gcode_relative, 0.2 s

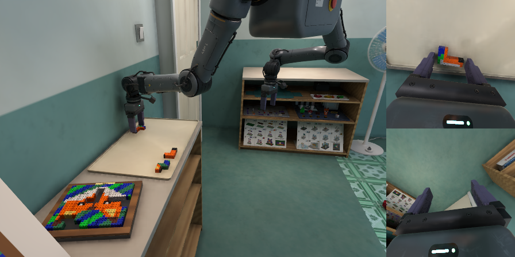R 267 -379 29, 0 0 -100, 0 100 0, 94. L 558 306 27, 0 0 -100, -52 85 0, 73. Base. Camera -403 839 481, 67 -62 -40, -69 -72 -2

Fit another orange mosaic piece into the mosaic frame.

T2 G91 G1 X0.2 Y0.4 Z-1.9 A0.0 B0.0 C0.0 S50.5
